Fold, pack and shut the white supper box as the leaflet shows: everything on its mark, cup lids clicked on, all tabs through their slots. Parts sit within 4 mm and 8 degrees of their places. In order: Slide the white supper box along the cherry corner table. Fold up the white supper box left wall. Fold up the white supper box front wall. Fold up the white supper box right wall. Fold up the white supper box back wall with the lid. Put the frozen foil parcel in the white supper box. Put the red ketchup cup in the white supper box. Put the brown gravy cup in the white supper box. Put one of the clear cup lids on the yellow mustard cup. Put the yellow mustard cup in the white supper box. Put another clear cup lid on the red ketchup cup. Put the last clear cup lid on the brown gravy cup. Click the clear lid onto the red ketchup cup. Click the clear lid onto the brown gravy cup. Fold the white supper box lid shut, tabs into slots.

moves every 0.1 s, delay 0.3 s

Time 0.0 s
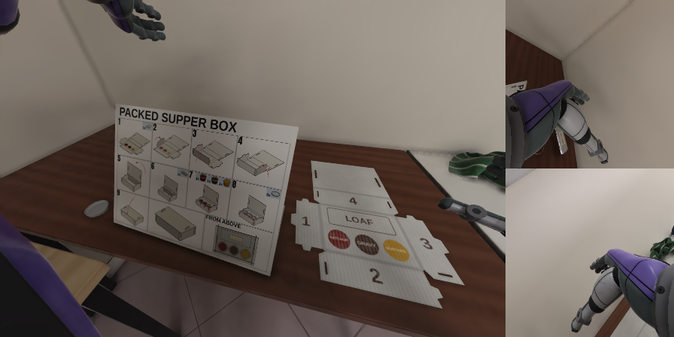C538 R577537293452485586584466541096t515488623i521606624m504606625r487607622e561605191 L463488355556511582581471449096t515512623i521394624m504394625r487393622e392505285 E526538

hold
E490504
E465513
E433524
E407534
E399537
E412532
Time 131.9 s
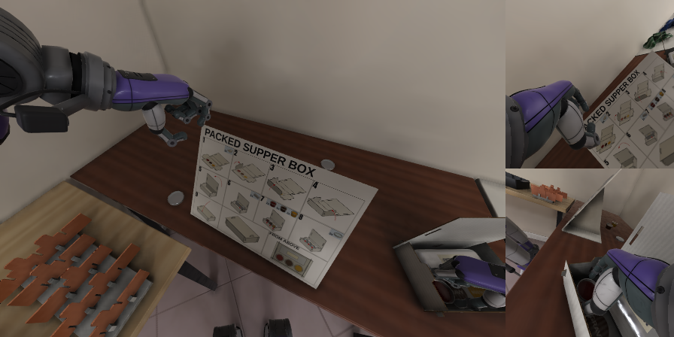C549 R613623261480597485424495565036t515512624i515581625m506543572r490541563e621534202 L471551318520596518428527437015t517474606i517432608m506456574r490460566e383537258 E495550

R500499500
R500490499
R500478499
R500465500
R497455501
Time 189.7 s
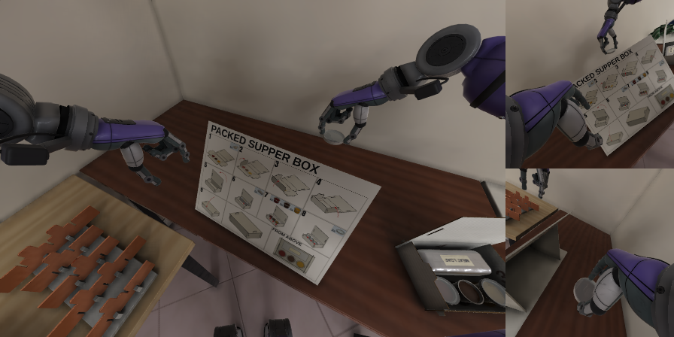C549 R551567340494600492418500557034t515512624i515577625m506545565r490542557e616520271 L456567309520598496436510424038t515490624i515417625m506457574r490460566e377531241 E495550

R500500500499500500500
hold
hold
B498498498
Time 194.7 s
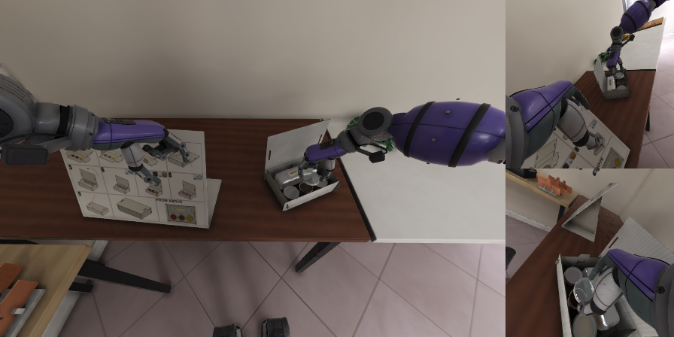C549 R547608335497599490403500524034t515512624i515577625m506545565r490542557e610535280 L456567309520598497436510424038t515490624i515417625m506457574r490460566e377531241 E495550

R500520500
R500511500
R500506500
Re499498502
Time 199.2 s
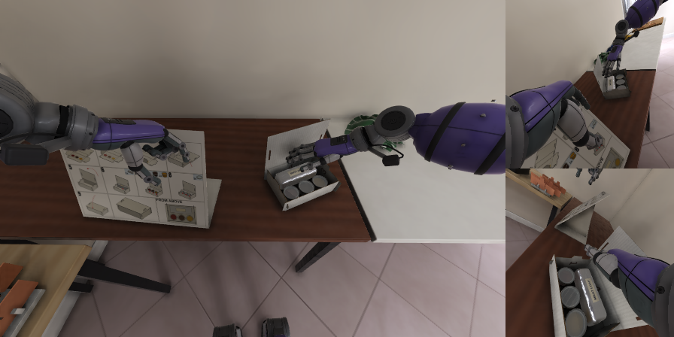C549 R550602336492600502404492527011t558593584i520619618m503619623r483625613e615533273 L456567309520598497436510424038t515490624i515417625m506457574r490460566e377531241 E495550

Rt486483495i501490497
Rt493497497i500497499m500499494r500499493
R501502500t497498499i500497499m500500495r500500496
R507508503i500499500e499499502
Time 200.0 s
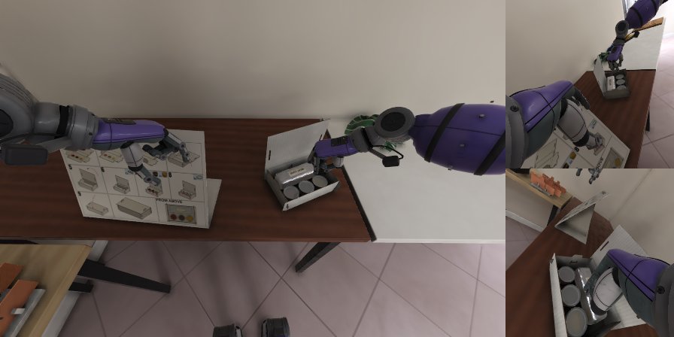C549 R552604337492600502404492527000t521544581i517548624m506543575r490540567e615534273 L456567309520598496436510424038t515490624i515417625m506457574r490460566e377531241 E495550

R510523505501500500500
R504517502
R501512501
R500510500
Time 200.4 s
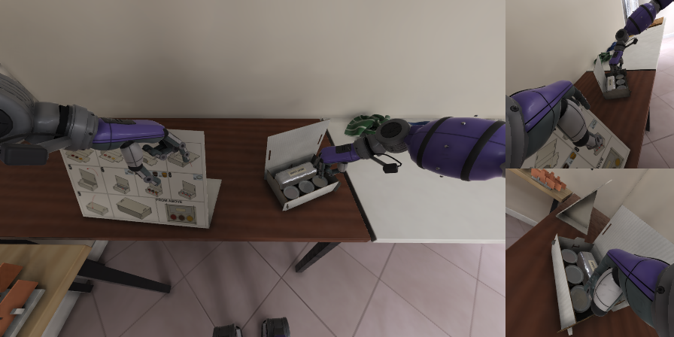C549 R559616341491600502404491527000t521544580i517548625m506543575r490540567e613540275 L456567309520598497436510424038t515490624i515417625m506457574r490460566e377531241 E495550

R501512500
R501515499
R502518499
R504519498i499506502
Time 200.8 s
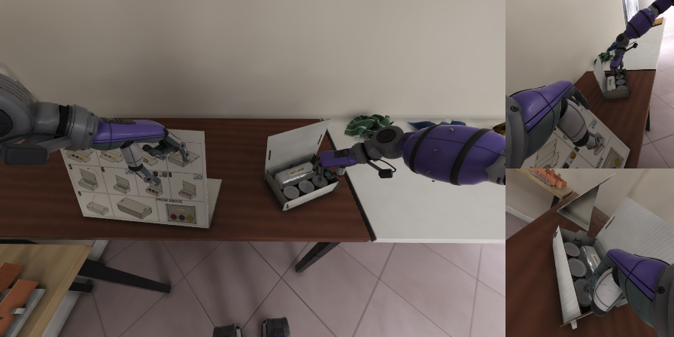C549 R560619342490599503404490527000t521544580i518545624m506543575r490540567e612542277 L456567309520598497436511424038t515490624i515417625m506457574r490460566e377531242 E495550

hold
hold
R506516497i498509503
R506501497e503494497
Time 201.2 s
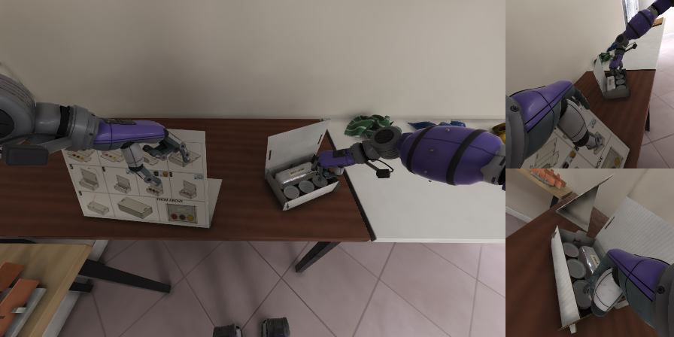C549 R559619343490599504404489528000t521544580i518541622m506543575r490540567e612542277 L456568309520598497436511424038t515490624i515417625m506457574r490460566e377531242 E495550

R504487497i498509504e505488496
R493485496i498508503
R484492492i500499500
R475498488i501496499
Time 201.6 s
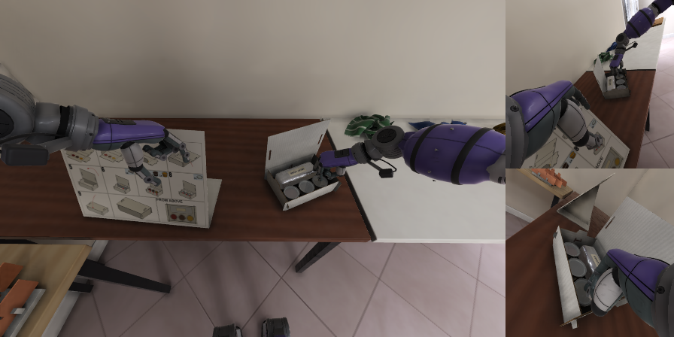C550 R560617341491600503404491527000t521544580i517550625m506543575r490540567e613539275 L456567309520598496436510424038t515490624i515417625m506457574r490460566e377531241 E495550

R471500488
R477505491
R487509494
R494511497i500499500
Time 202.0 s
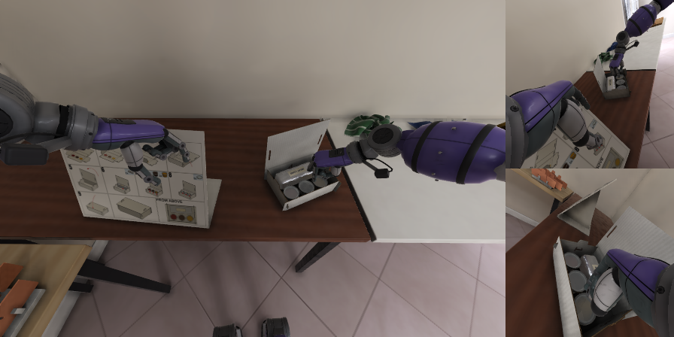C549 R550615337492600503404491527000t521544580i517549625m506543575r490540567e613538276 L456567309520598497436511424038t515490624i515417625m506457574r490460566e377531241 E495550

R498511499
R500510500
R501512500
R502515499
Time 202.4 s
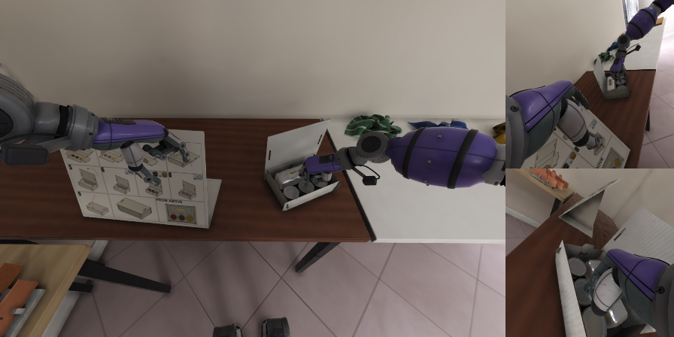C549 R546619336491600503404491527000t521544580i518547624m506543575r490540567e612540277 L456567309520598497436511424038t515490624i515417625m506457574r490460566e377531241 E495550

R503517499
R504518498i499506502
Ri498508503
Ri498509503
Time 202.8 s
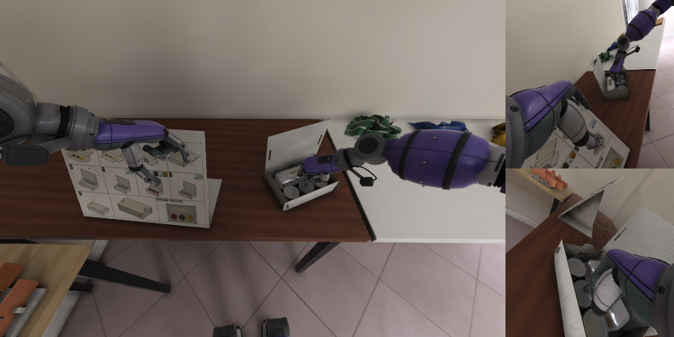C549 R546620337490599504404489527000t521544580i518542622m506543575r490540567e612541278 L456568309520598497436511424038t515490624i515417625m506457574r490460566e377531242 E495550

R505515497i498510504e499501502
R505500498i498509503e502494499
R503486498i498509503e505490495
R494484496i498507502e502491499
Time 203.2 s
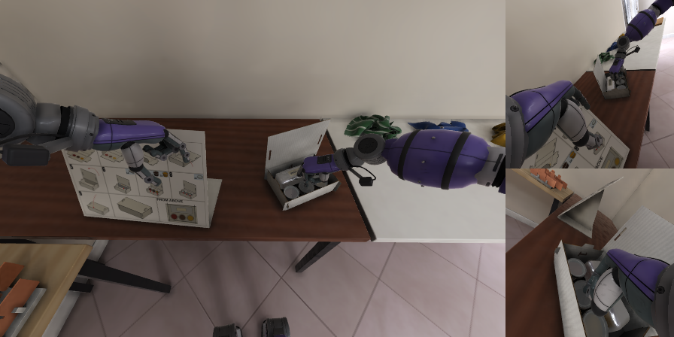C549 R546620337490599503404490528000t521544580i518543623m506543575r490540567e612540278 L456567309520598497436511424038t515490624i515417625m506457574r490460566e377531242 E495550

R484492492i500499500
R474498489i501496499
R469501488
R475506490
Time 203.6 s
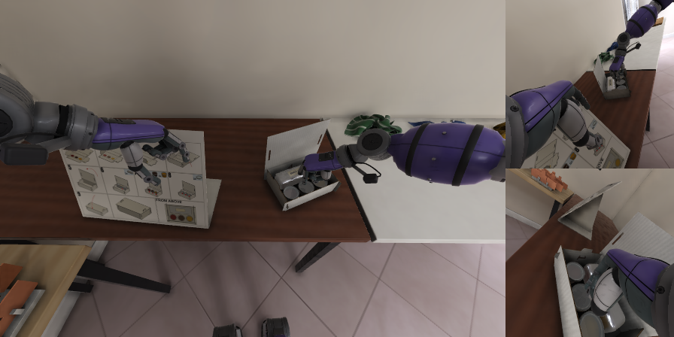C549 R543615334491600503404491527000t521544580i516552626m506543575r490540567e612537277 L456567309520598497436511424038t515490624i515417625m506457574r490460566e377531241 E495550

R485509494
R494511497
R498512499
R500511500
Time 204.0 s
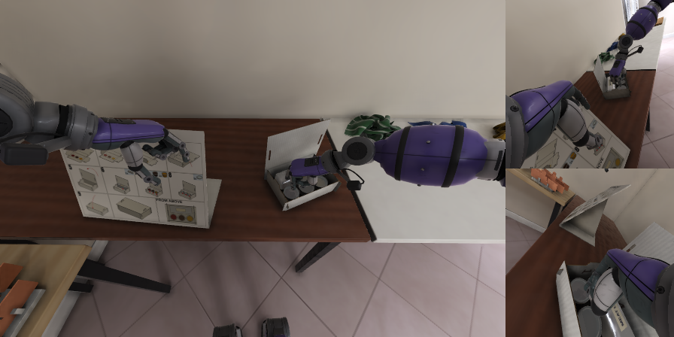C549 R533617330492600503404491527000t521544580i517548625m506543575r490540567e610537281 L456567309520598497436511424038t515490624i515417625m506457574r490460566e377531241 E495550

R501511499
R502515499
R503517499i499503501
R504518498
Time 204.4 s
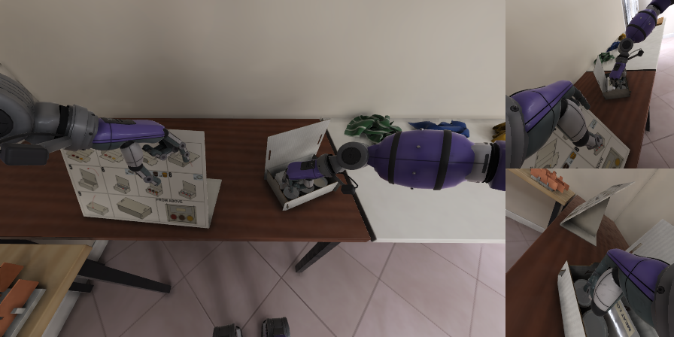C549 R532619330491600503404490527000t521544580i518545624m506543575r490540567e609539282 L456567309520598497436511424038t515490624i515417625m506457574r490460566e377531242 E495550

hold
Ri499506502
R505515498i498507503
R506500498e501494500
R505485498i498508503e505486497
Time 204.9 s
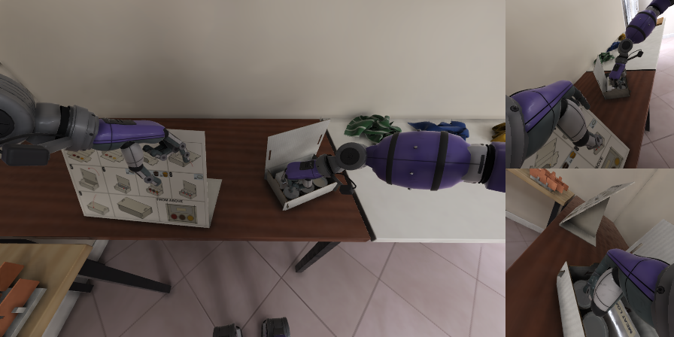C549 R531620331490599504404489528000t521544580i518542623m506543575r490540567e608540282 L456568309520598497436511424038t515490624i515417625m506457574r490460566e377531242 E495550

R502475500
R502473500500501500500i500499500
R508471504499505500500
R516469509499509500500i500498499
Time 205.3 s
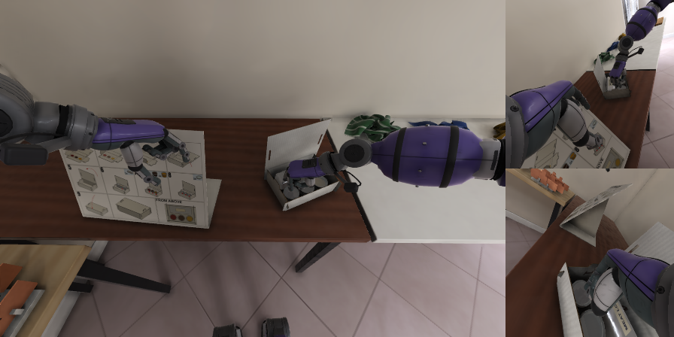C550 R533614329491600503404491527000t521544580i517551625m506543575r490540567e610535280 L456567309520598496436510424038t515490624i515417625m506457574r490460566e377531241 E495550

R522472513498512501500
R525476514498514501500
R522482512498512501500i500499500
R515488509499508500500i500498500
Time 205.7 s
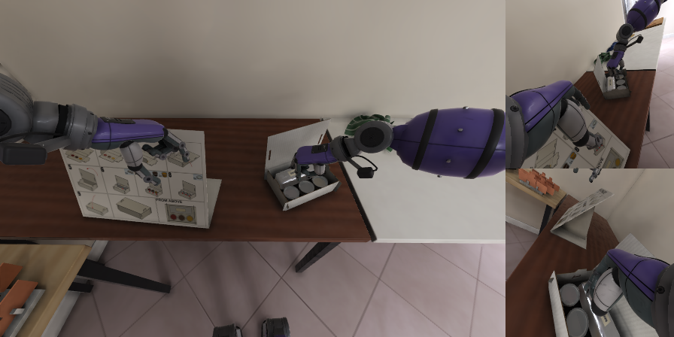C549 R539601333491600502408491539000t521544580i517548624m506543575r490540567e614530275 L456567309520598497436511424038t515490624i515417625m506457574r490460566e377531241 E495550

R508494505499504500500i500499500
R502498502500502500500i500501500
hold
hold
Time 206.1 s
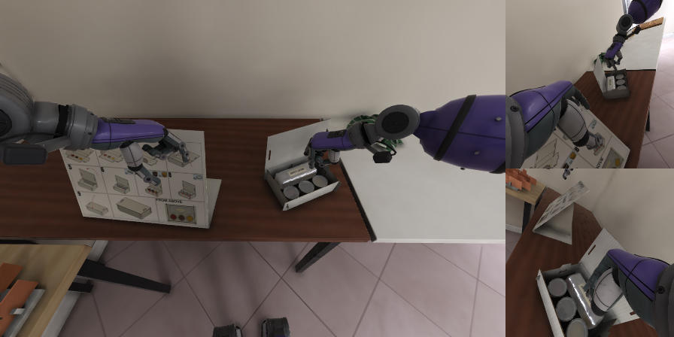C549 R546595337490600501414491551000t521544580i517547624m506543575r490540567e617529271 L456567309520598497436511424038t515490624i515417625m506457574r490460566e377531241 E495550

Ri500502501
Ri500502501
hold
hold
R506508501500497500500e498500503
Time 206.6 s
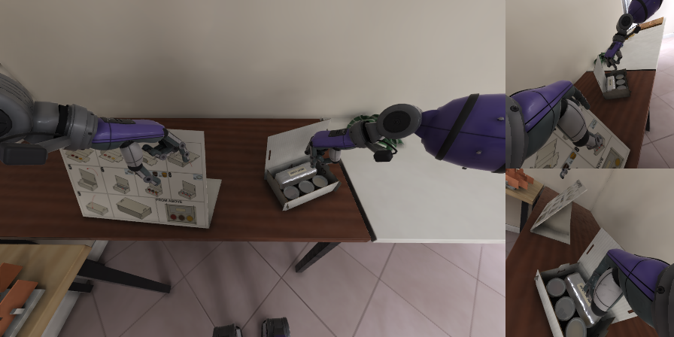C549 R546595337490600502415491551000t521544580i518546624m506543575r490540567e617528271 L456567309520598497436511424038t515490624i515417625m506457574r490460566e377531241 E495550

R512516503501494500500
R518524506501491499500
R522531507501488499500
R524534508501487499500
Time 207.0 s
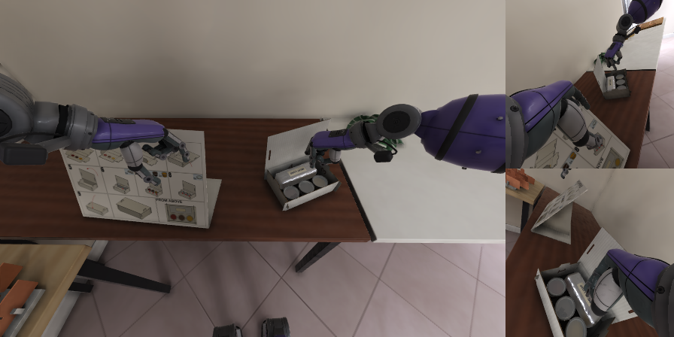C549 R547598338491600502413491549000t521544580i518548625m506543575r490540567e617529272 L456567309520598497436511424038t515490624i515417625m506457574r490460566e377531241 E495550

R524533507502488499500
R516527505502492499500
R509521503501496500500
R503515501
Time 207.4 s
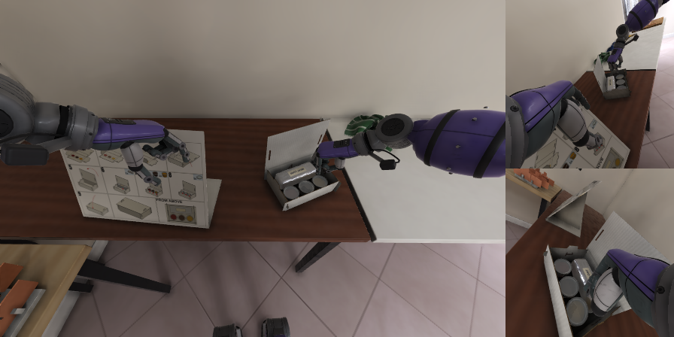C549 R557611341491600502406491533000t521544580i518548625m506543575r490540567e614537275 L456567309520598497436510424038t515490624i515417625m506457574r490460566e377531241 E495550

R501512500
R500510500
R501512499500500499500
R501516499i499503501e496503505
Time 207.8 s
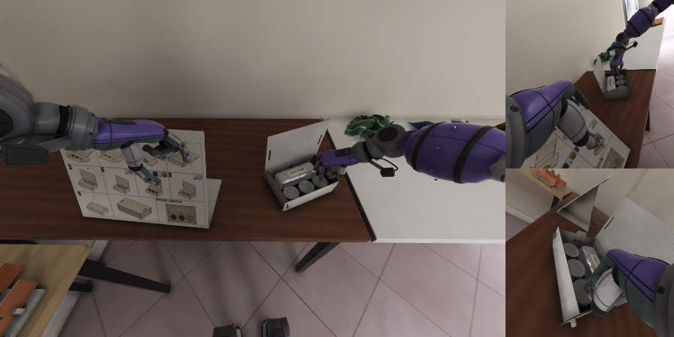C549 R560619342491600502404490527000t521544580i518547624m506543575r490540567e612540276 L456567309520598497436511424038t515490624i515417625m506457574r490460566e377531241 E495550

R502519499
hold
R505519498
hold
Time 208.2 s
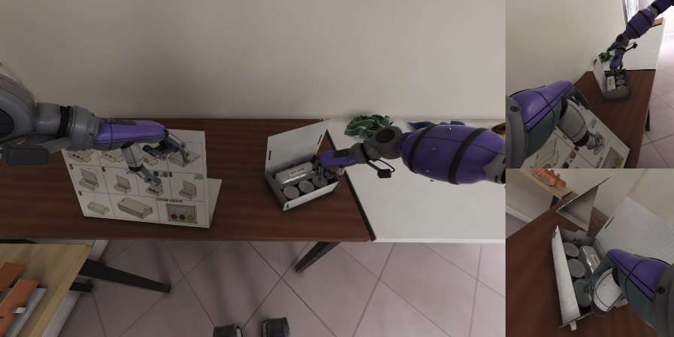C549 R559620343490599503404489527000t521544580i518542623m506543575r490540567e612541278 L456568309520598497436511424038t515490624i515417625m506457574r490460566e377531242 E495550

R505516498i498508503
R506502498i498509503
R504488497i498510503
R492485495i498509503
R480491491i499503501
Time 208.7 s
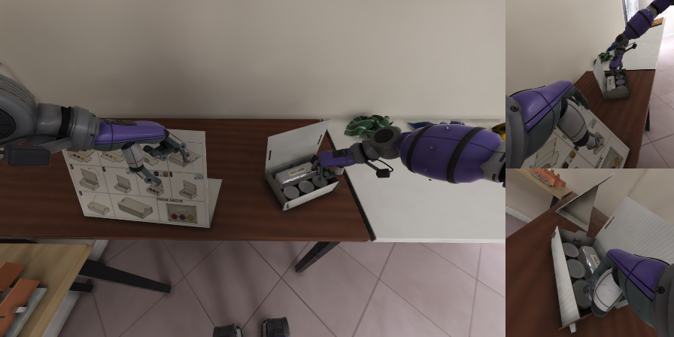C549 R560619343491600503404490527000t521544580i518543623m506543575r490540567e612540278 L456568309520598497436511424038t515490624i515417625m506457574r490460566e377532242 E495550

R470497487i500499500
R461499484e497493506
R458499482
R459499482
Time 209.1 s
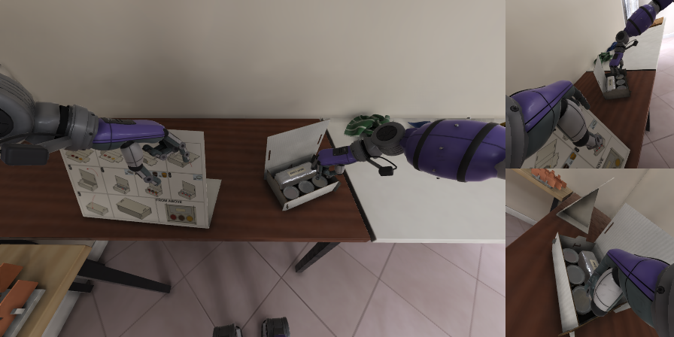C549 R554615339492600502404491528000t521544580i517551625m506543575r490540567e613538276 L456567309520598497436511424038t515490624i515417625m506457574r490460566e377531241 E495550

R474499488
R491499496
R499500500
hold
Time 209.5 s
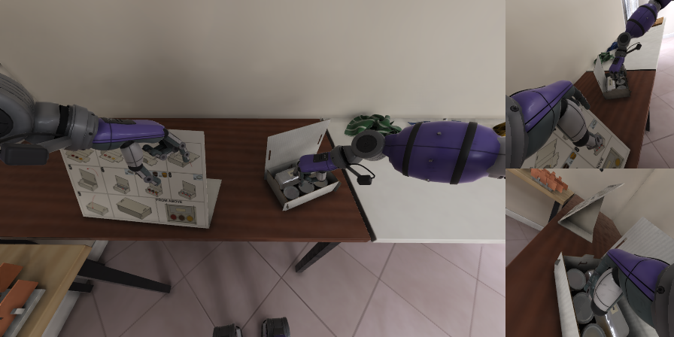C549 R537615332492600503404491527000t521544580i517548625m506543575r490540567e611535280 L456567309520598497436510424038t515490624i515417625m506457574r490460566e377531241 E495550

hold
hold
R493506497
R487512494
